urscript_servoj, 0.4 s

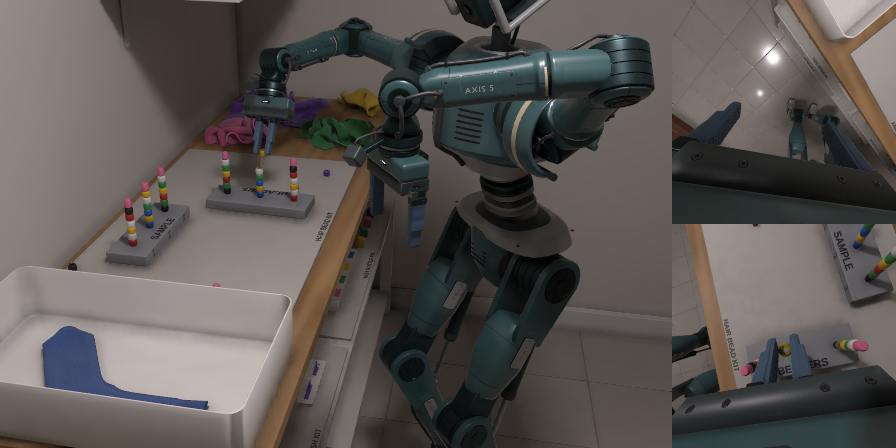R joints 106 87 -106 117 -78 61 -24, 426 -324 171, 33 39 -86, 77 -64 1, 17. L joints -28 131 33 103 124 -80 32, 428 311 278, 0 0 -100, 0 -100 0, 110. Torso joints 431. Base. Camera 942 1213 805, -37 -81 -46, -91 41 1
servoj([1.8460, 1.5104, -1.8424, 2.0352, -1.3555, 1.0671, -0.4137]) # right
rq_move(217) # right
servoj([-0.4969, 2.2928, 0.5771, 1.7978, 2.1722, -1.4003, 0.5560]) # left
rq_move(0) # left
set_torso([0.431])
set_base([0.000, 0.000, 0.0000])

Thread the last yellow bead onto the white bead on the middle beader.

servoj([1.8331, 1.6003, -1.8160, 1.9601, -1.2677, 1.1454, -0.6459]) # right
rq_move(239) # right
